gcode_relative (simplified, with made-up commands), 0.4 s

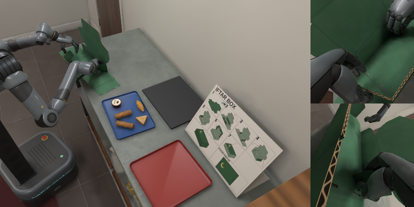R 562 -176 19, 51 -5 -86, 45 87 21, 0, tips 19 44 120, 25 58 124, 6 58 123, -13 56 121. L 526 63 69, 11 -6 -99, -88 46 -12, 45, tips 16 -15 123, 26 -77 125, 6 -77 125, -15 -77 121. Base. Camera -158 -1345 1128, 50 47 -73, 69 -73 0

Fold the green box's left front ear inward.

T1 G91 G1 X-0.4 Y-0.3 Z-0.1
T2 G91 G1 X-29.0 Y-64.7 Z-11.8 A2.8 B5.2 C-0.1 S43.5
T2 M100 (thumb) 1.1 -0.8 -0.7
